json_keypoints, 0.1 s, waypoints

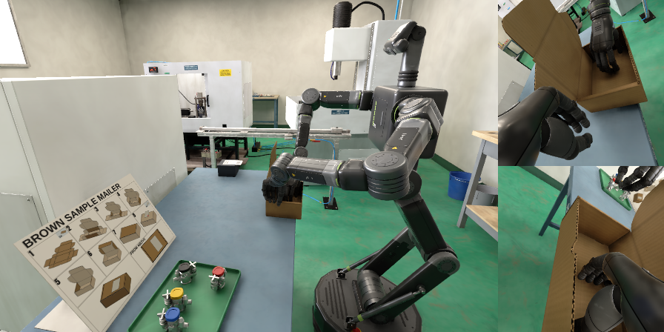R 400 -25 817, 0 0 -100, 37 93 0, 64, tips 14 7 124, 21 84 125, 4 88 125, -12 91 121, -27 92 108. L 455 225 928, 2 -6 -100, -37 93 -6, 7, tips 16 -34 124, 21 -56 125, 4 -56 125, -12 -56 122, -28 -59 109. Base. Camera 385 1133 1409, 18 -92 -34, -98 -19 -2
{"right": {"points": [399.5, -24.8, 936.8, 384.1, -63.5, 816.7, 415.0, 14.5, 816.9], "thumb": [14.4, 7.4, 124.1], "index": [20.7, 84.2, 125.1], "middle": [3.8, 88.3, 124.6], "ring": [-12.5, 91.4, 121.2], "little": [-27.2, 92.4, 108.1]}, "left": {"points": [452.8, 232.7, 1048.2, 450.4, 237.9, 927.6, 460.3, 212.9, 929.3], "thumb": [15.6, -34.3, 124.3], "index": [21.3, -56.2, 125.4], "middle": [4.2, -56.3, 125.2], "ring": [-12.5, -56.2, 121.6], "little": [-27.6, -58.5, 109.0]}, "base": [0.0, 0.0, 0.000]}

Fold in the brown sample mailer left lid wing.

{"right": {"points": [398.0, -25.3, 925.4, 380.1, -67.4, 805.5, 413.3, 17.1, 805.2], "thumb": [14.6, 4.6, 124.2], "index": [20.9, 89.5, 125.1], "middle": [3.5, 89.5, 124.8], "ring": [-12.3, 91.8, 121.2], "little": [-27.3, 92.3, 108.1]}, "left": {"points": [513.9, 230.0, 1054.0, 512.8, 233.2, 933.7, 519.7, 214.5, 934.8], "thumb": [15.4, -40.7, 124.4], "index": [21.3, -49.8, 125.4], "middle": [4.2, -51.3, 125.2], "ring": [-12.5, -51.2, 121.6], "little": [-27.6, -52.6, 109.1]}, "base": [0.5, -0.1, 0.000]}
